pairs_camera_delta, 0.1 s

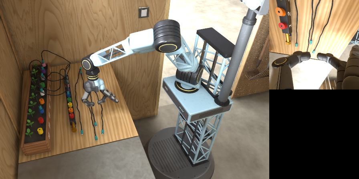R -228 89 1484, 2 86 51, 91 -22 34, 17, tips 0 -22 157, 30 121 160, 0 18 158, -30 120 161. Base. Camera 2073, 2 -75 -66

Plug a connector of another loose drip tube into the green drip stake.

position x=-9 y=+47 z=+4 rotation rx=+0.5 ry=+6.8 rz=-0.1 grip=+4 thumb thumb_x=+0 thumb_y=-1 thumb_z=+1 index index_x=+0 index_y=+4 index_z=-4 middle middle_x=+0 middle_y=+3 middle_z=+1 ring ring_x=+0 ring_y=+3 ring_z=-3 | base forward=+0 left=+0 turn_left=+0.0
